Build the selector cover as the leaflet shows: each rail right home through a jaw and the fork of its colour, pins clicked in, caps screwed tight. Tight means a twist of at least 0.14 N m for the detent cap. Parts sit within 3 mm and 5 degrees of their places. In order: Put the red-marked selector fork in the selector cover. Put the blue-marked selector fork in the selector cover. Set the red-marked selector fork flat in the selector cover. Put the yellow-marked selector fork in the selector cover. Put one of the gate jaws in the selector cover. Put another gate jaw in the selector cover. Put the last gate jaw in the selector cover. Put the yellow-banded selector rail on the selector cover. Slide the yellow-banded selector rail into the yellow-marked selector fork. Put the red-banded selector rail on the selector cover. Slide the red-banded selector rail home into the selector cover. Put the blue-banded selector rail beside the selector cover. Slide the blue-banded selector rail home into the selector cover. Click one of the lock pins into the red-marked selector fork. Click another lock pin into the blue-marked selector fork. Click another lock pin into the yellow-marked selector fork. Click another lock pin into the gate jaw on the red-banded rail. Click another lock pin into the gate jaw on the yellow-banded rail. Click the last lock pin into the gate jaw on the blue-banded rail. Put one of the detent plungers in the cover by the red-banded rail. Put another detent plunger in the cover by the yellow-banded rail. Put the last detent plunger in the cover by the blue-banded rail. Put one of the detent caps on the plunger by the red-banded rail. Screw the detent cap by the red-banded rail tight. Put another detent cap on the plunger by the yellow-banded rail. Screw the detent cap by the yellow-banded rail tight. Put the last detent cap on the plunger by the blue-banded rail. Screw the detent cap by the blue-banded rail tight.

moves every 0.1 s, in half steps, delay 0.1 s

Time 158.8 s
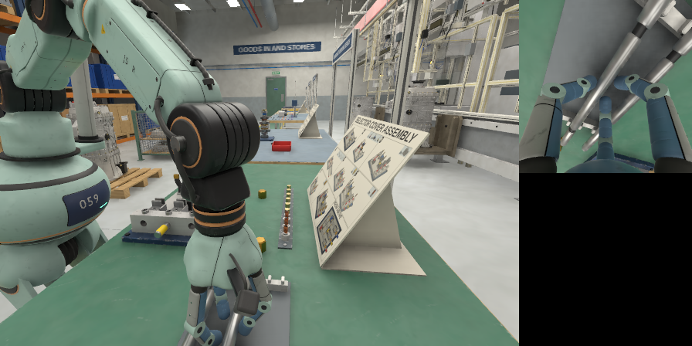C517 R491572314501600500401501513023t500479648i516510647m484509647e431464358

Rt500516491i485491490m515491490
Rt500524487i477486483m523487483
Rt500525486i482488486m518488486
Rt500526486i484488488m516488488
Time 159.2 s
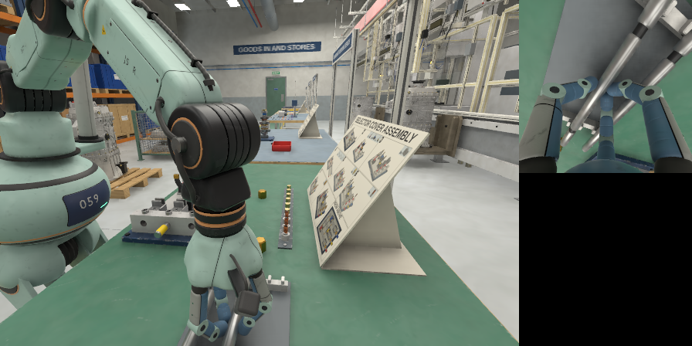C517 R491572314501600500401501513008t500481646i505506641m494506640e431464358

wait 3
R496498500
R496494500
R496482500
R494464502
R476446507
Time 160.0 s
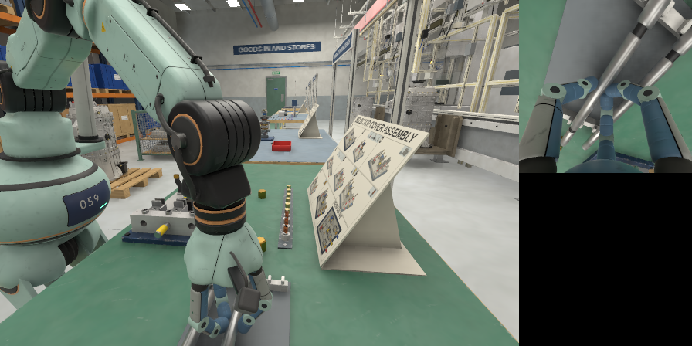C517 R491569314500600501401500513008t500481647i505506641m495506641e430462359

R453440514
R425442522
R399452529500500502500
R385464534
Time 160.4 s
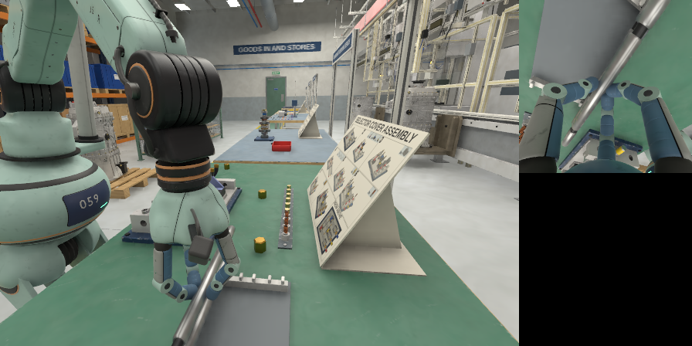C517 R475558319500600500401500513008t500481646i505506641m495507641e422442362

R381470536
R377470536
R377470536
R381478534
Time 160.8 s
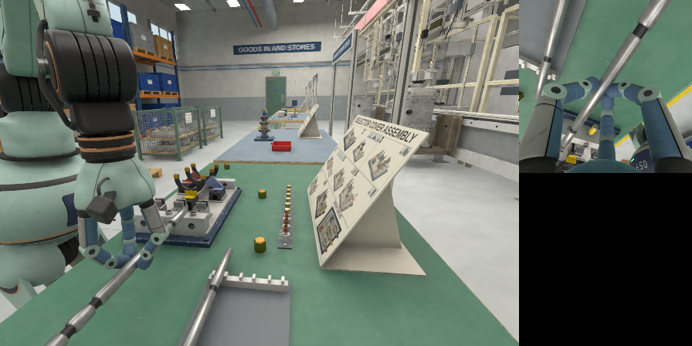C517 R449552326501600500401501513008t500482646i505507641m495507641e408425368

R387490532502500504500
R403512529
R427540522
R456556513
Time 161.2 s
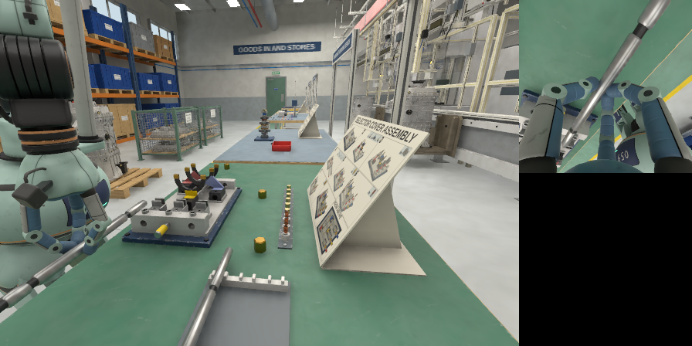C517 R428556332499600500401499513008t500482646i505507641m495507641e401420368

R480558505
R492546502
R496534502
R498516500
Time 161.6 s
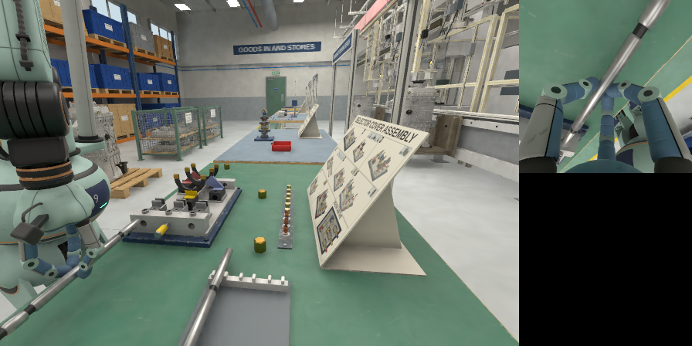C517 R425567333499600500401499513008t500482646i505507641m495507641e405426363

R500504500
hold
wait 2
R500498504498500500500
R500498508
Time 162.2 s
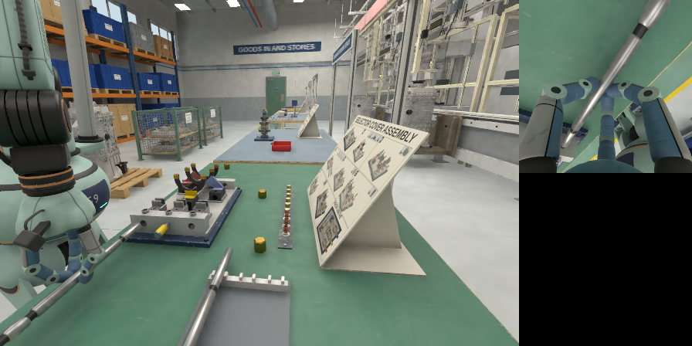C517 R425568333499600500401499513008t500482646i505507641m495507641e405426362

R502498510496500500500
R502498510
R502498510498500500500
R500498510
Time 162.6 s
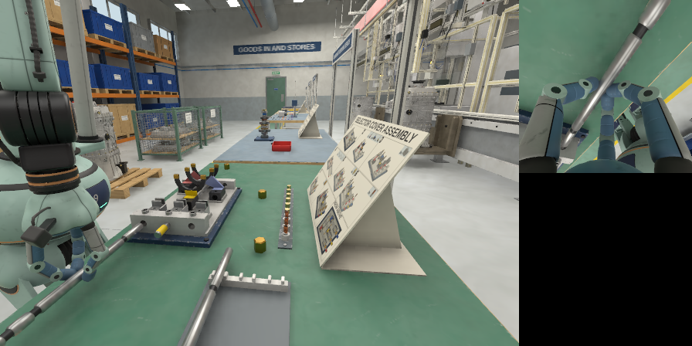C517 R425568335498600498401499513008t500482646i505507641m495507641e406426364

R500498512
R502496512
R502496510
R502496510
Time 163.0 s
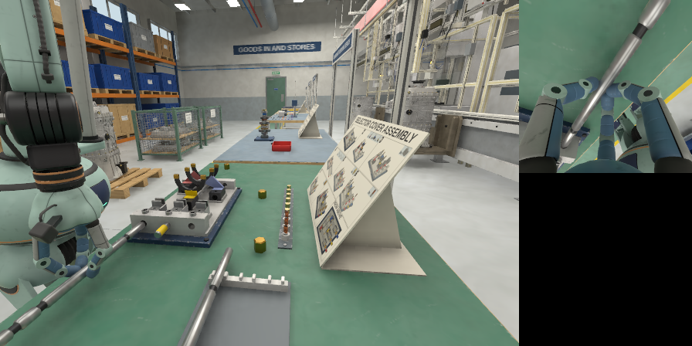C517 R425568337498600498401499513008t500482646i505507641m495507641e407425365

R502498510
R502498510
R502496510
R502496510
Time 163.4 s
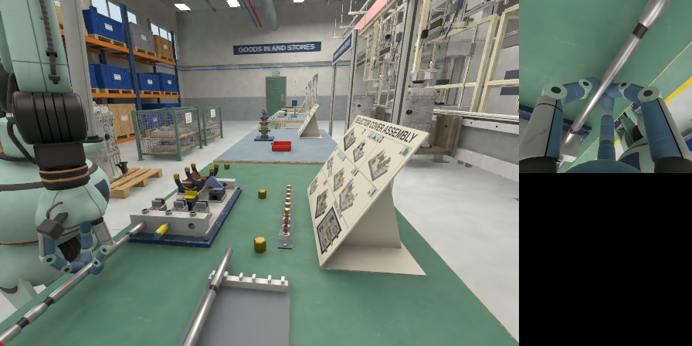C517 R426568339498600498401499513008t500482646i505507641m495507641e407425366

R500496508
hold
hold
R500498502
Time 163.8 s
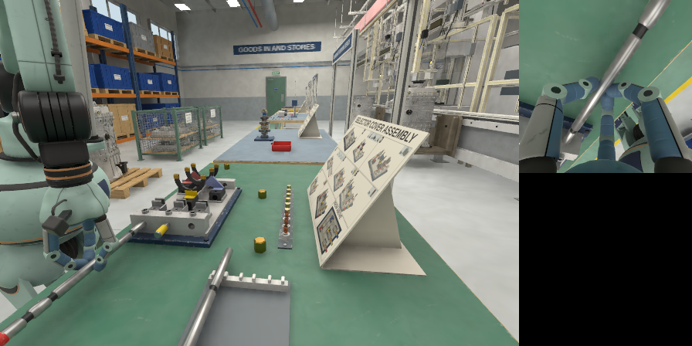C517 R426568340498600498401499513008t500482646i505507641m495507641e407425367

R503498516
R505498534
R506496550
R506496560
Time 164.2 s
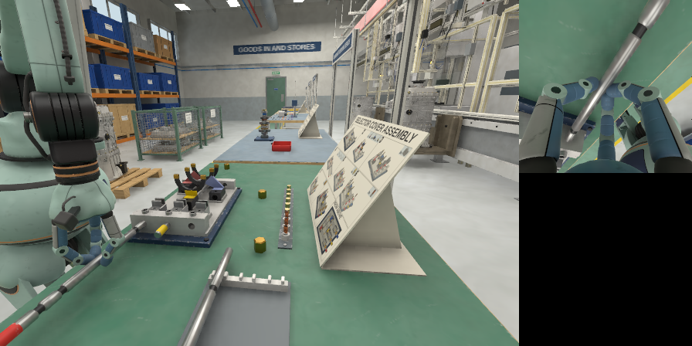C517 R427568347498600498401499513008t500482646i505507641m495507641e409424370

R508498562
R510498562
R508498558
R506496550
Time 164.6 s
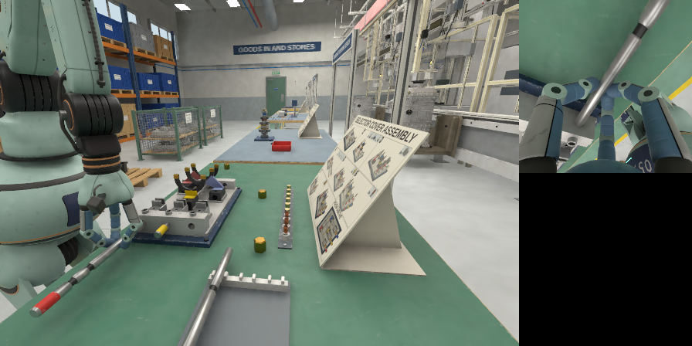C517 R428568360498600497401499513008t500482646i505507641m495507641e412422377

R505496538
R503496528
R502496514
hold
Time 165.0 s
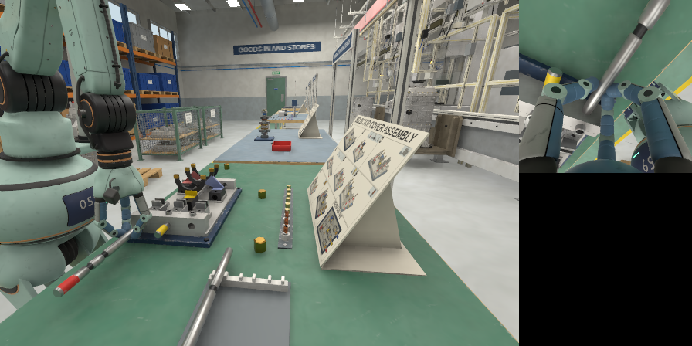C517 R429568366498600497401499513008t500482646i505507641m495507641e413422381

hold
R500500500
Rt500517491i492491493m508492493
Rt500504497i506500501m494500501
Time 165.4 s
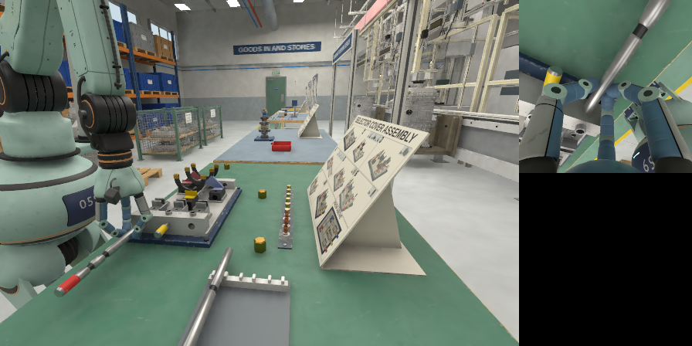C517 R429569366498600498401499513008t500482646i505507641m495507641e413422381

Rt500494500i516505505m484505505
Rt500492500i518506505m482506505
Rt500492501i516506505m484506505
Rt500497501i506503502m494503502
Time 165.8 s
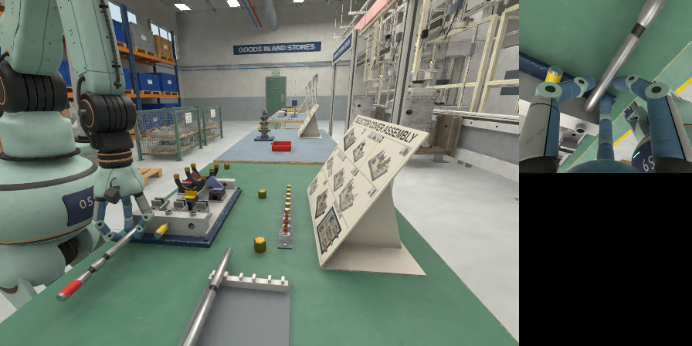C517 R429568366498600498401499513035t500474646i522512647m478512646e413422381

Ri500501500m499501500
R500498500t500501500
R500482492500496500500
R499468476500492500500
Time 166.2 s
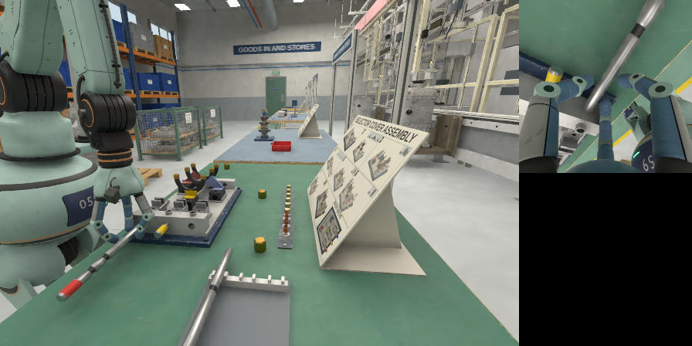C517 R429567366498600498401499512037t500474647i523513647m477513646e411421381

R494470446502480500500m501500500
R491480416502468500500
R490488392502460500500
R488494380502456500500
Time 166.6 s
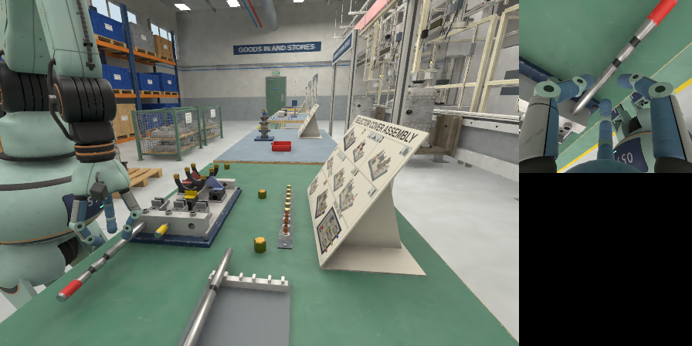C517 R428561349499600499400499490036t500474647i523513647m478513646e405419374

R488500388500458500500
R489506402500462500500
R492524432500474500500
R495540462500486500500
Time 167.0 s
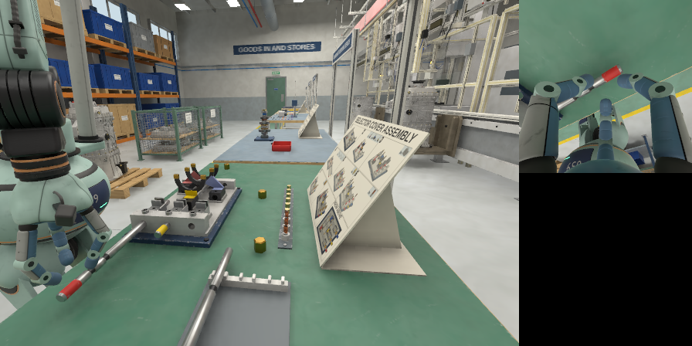C517 R426563329500600501406500465036t500474647i523513647m478513646e403425362

R499540482498492500500
R500528496
R500516502
hold
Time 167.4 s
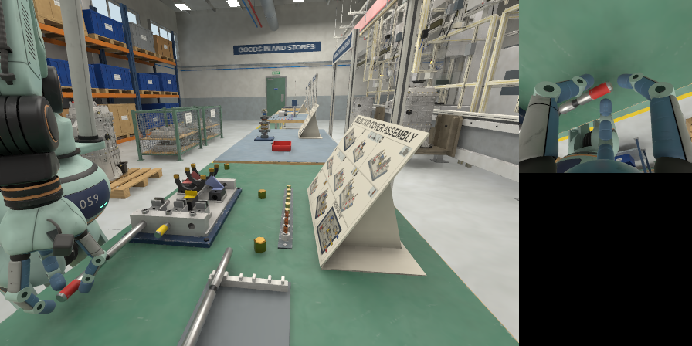C517 R426570326500600500408500461036t500474647i523513647m478513646e405430358

hold
hold
Rt500512500i490494500m510494500
Rt500507498i493495497m507496498
Rt500504500i497498500m503498500
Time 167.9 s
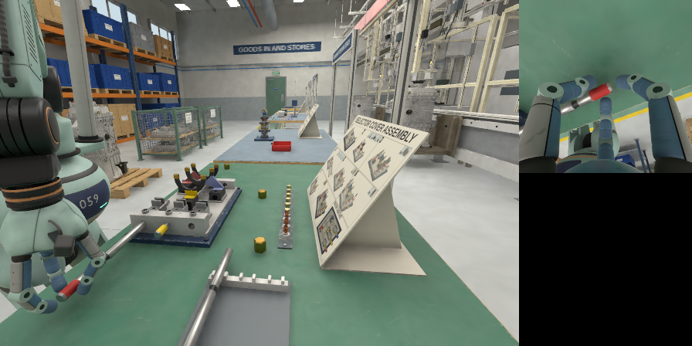C517 R426570326500600500408500462022t500482647i517510646m484510646e405429358

Rt500504500i496498500m503498500
Rt500503501i498499501
Rt500503500i496498500m503498500
Rt500506497i492496496m508495496
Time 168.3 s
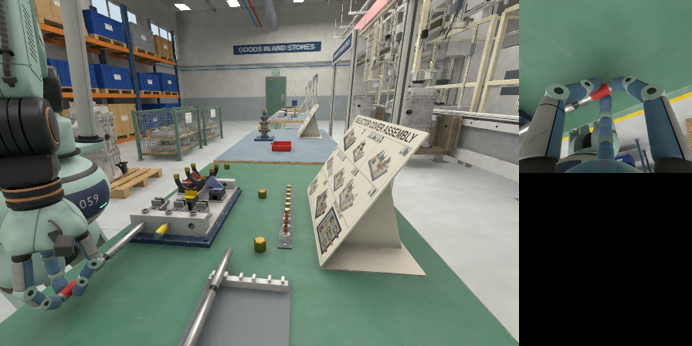C517 R425570326500600500408500462017t500484647i514508646m486509647e405429358

Rt500512493i486492491m515491491
R502496510t500513493i485491490m516490490
R503490526
R505488544t500515492i482489488m518487487
R508492554500500498500t500514492i483490489m517488488
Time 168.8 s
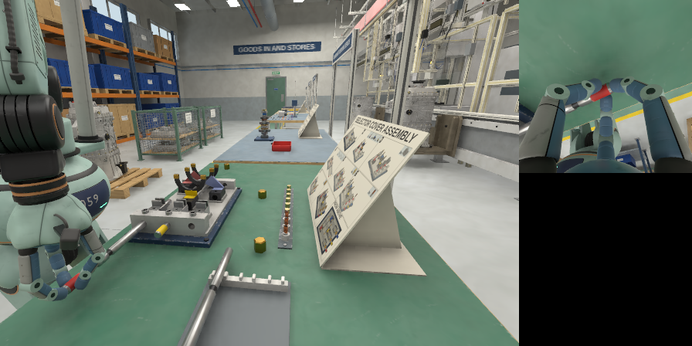C517 R426568331500600499408500462013t500486646i512507645m487509645e406427361

R508496560t500512494i486492492m515489491
R508498558502500500500t500513493m515489490
R508498558t500514493i484491491m517488489
R508498558t500516491i482489488m519486486
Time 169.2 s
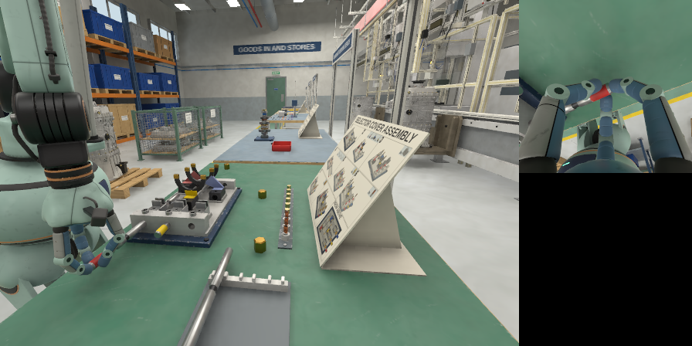C517 R428568344500600500408500462013t500486645i512507645m487509645e408425368

R508498558t500518489i480488486m522484484
R508500558t500519489i480488486m522484483
R508500558
R508500558
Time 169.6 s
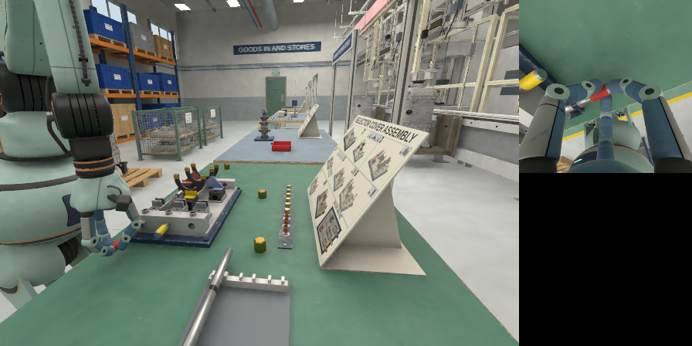C517 R429568357500600500408500462012t500486645i511506644m488508645e411423375

R508498556
R506498556
R506498546
R505498536
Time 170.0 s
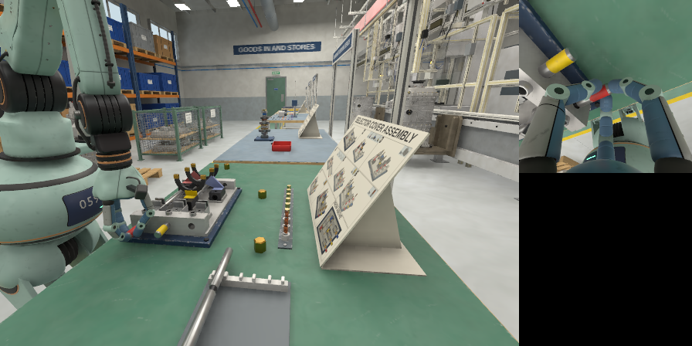C517 R431568368500600500408500462012t500486645i511506644m488509645e413422381

R503498520m521483483
hold
R500498510t500517490m520480484
hold
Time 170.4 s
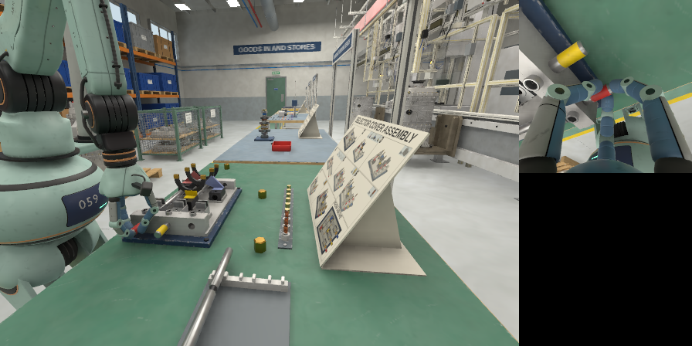C517 R431568369501600500407501462012t500487645i512508645m489510645e413422382

Ri478486484m521484484
R500500502500500500500
hold
hold
hold
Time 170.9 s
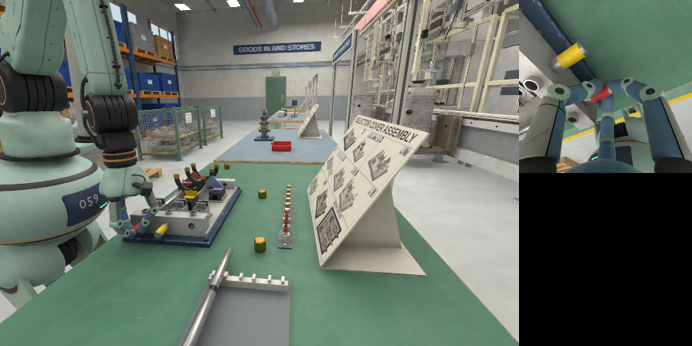C517 R431568369501600500407501462012t500487645i511507644m489510645e413422382

R500500502
hold
Ri479487485
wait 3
R500500500
hold
Rt500514492i483490489m517487488
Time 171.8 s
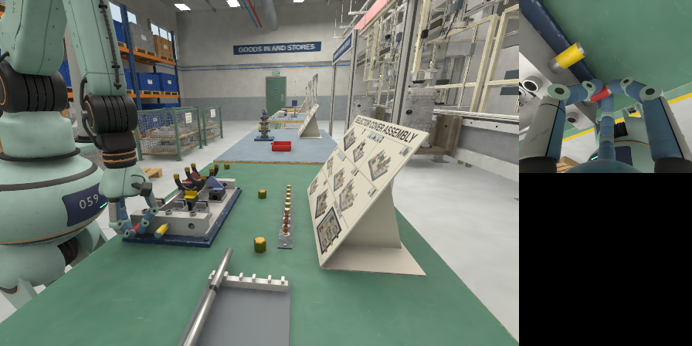C517 R431568369501600500407501462012t500486645i511507644m489510645e413422382

Rt500506497i493496496m507495496
Rt500499500i501500500m499500500
Rt500497500i503501500m498501500
Rt500496500i504502500m496502500
Rt500492501i506503501m493502501
Rt500493501i507504502m493501501
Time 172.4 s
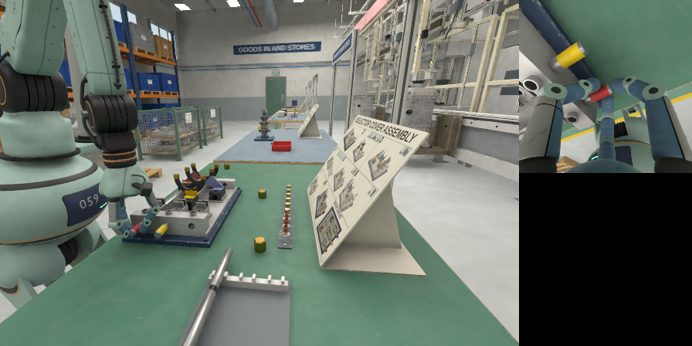C517 R431568369501600500407501462022t500481646i516510645m484512645e413422382

Ri505502502
R500498500m498499501
R502480504
R504460506
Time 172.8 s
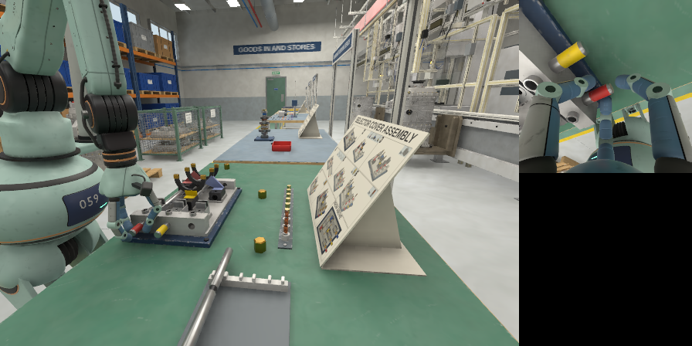C517 R431567370501600500407501462031t500476646i521512647m480512647e412421383

R521454483500506500500
R546458451500514502500
R569474422500522502500
R581492407500526502500
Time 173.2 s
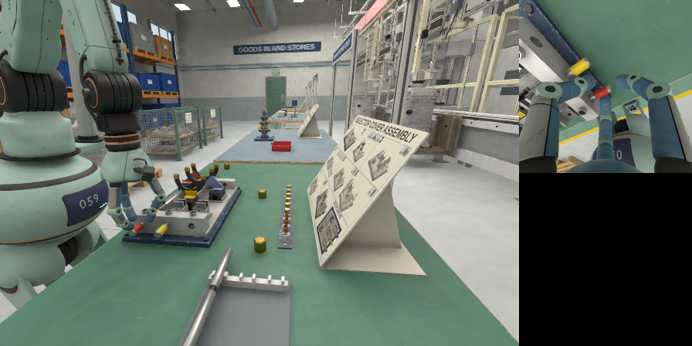C517 R440558361500600500404500471031t500476646i521512647m480512647e409418382

R587504399500526500500
R589506397500526500500
R585506399498526500500
R585506401498526500500
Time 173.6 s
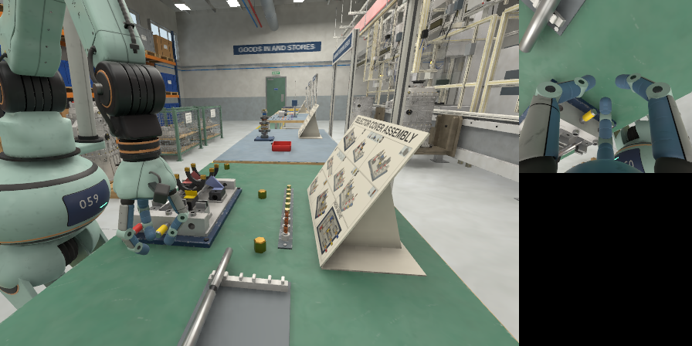C517 R459559339499600500400499491031t500476646i521512647m480512647e416429372

R577506413498524500500
R567506424498522498500
R554506438498516498500
R546504449498514498500
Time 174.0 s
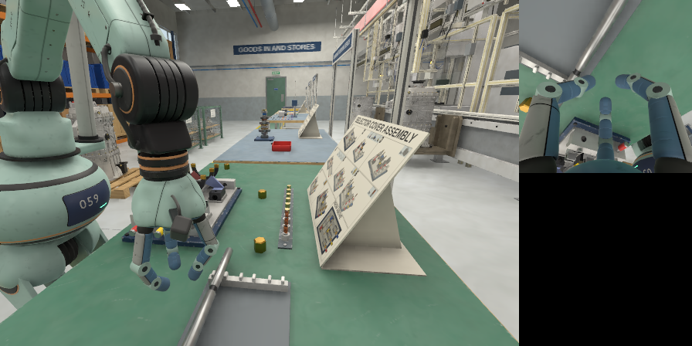C517 R474560322499600500400499506031t500476646i521512647m480512647e423442363

R533502463498510500500
R521502475498506500500
R510502486
hold
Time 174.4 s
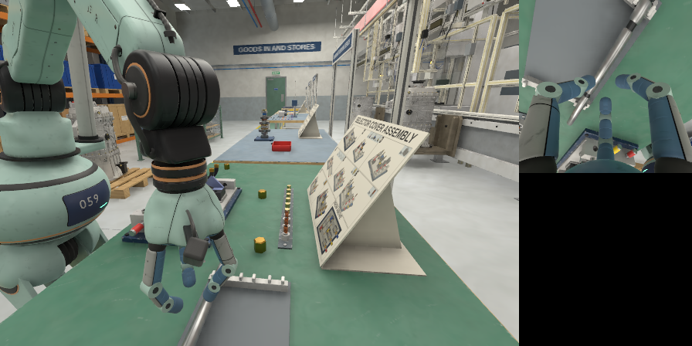C517 R479560316499600500401499512031t500476646i521512647m480512647e425448361

hold
hold
R498516500500502498500t500493500i506504500m493504500
R494534500502504496500
R494544500
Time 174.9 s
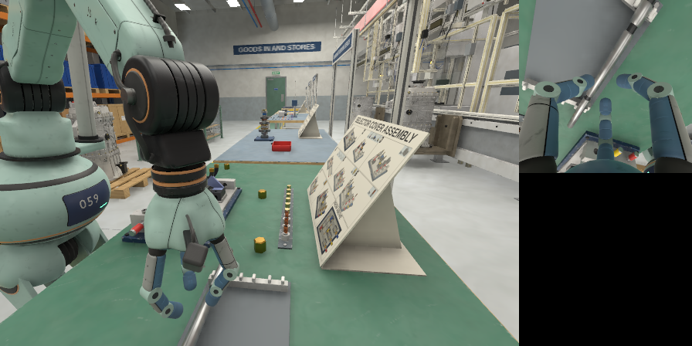C517 R479564316500600500401500513041t500471646i525514647m475514647e425450360

R498542500t500498500
R500536500
R500524500
R498512500
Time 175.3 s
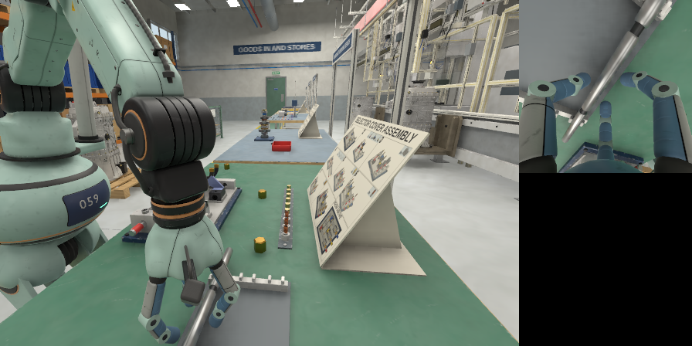C517 R479571316500600501401500514046t500469646i527516647m473516647e426454358

hold
R500500500
hold
Rt500505500i494497500m506497500
Rt500512500i489494500m511494500
Rt500512500i489493500m511493500
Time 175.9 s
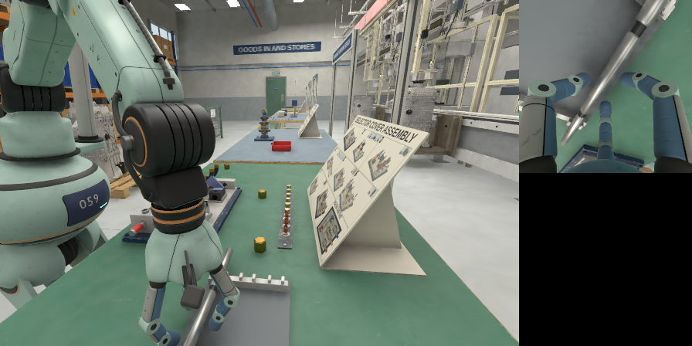C517 R479572316501600500401501514040t500472646i524514647m476514647e427454358

Rt500512500i489493499m511493499
Rt500502499i497498498m503498498
Rt500508495i490494493m510495493
Rt500517489i482489486m518489486
